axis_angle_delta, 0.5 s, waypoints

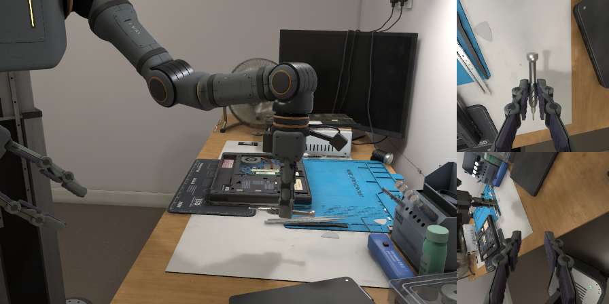R 598 -59 204, 18 71 -68, 18 -70 -69, 36. L 617 336 94, 7 -8 -99, 58 -81 10, 13. Camera 1118 -200 427, -75 59 -30, 62 78 0

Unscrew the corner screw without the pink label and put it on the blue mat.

right position: 0.0 0.0 0.0
left position: 1.4 -19.9 4.4; rotation: -0.58 -0.44 -0.68 34.4; gripper: 0.0
